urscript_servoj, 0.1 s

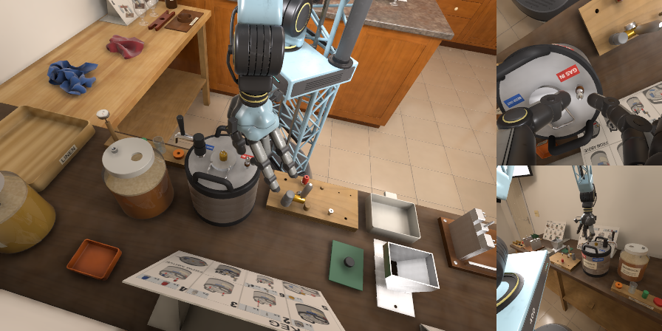R joints -23 24 30 117 -17 44 -43, 432 420 261, 0 0 -100, -27 96 0, 23, tips 0 -25 175, 30 125 157, 0 22 177, -30 121 160. Torso joints 559. Base. Camera 665 782 763, -34 -51 -79, -88 47 7
servoj([-0.4042, 0.4124, 0.5283, 2.0378, -0.2887, 0.7641, -0.7426])
rq_move(216)
set_thumb([0.000, -0.025, 0.175])
set_index([0.030, 0.125, 0.157])
set_middle([0.000, 0.022, 0.177])
set_ring([-0.030, 0.121, 0.160])
set_torso([0.559])
set_base([0.000, 0.000, 0.0000])

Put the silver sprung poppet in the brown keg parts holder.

servoj([-0.4116, 0.4233, 0.5204, 2.0469, -0.2997, 0.7421, -0.7324])
rq_move(227)
set_thumb([0.000, -0.023, 0.175])
set_index([0.030, 0.123, 0.158])
set_middle([0.000, 0.019, 0.177])
set_ring([-0.030, 0.123, 0.158])
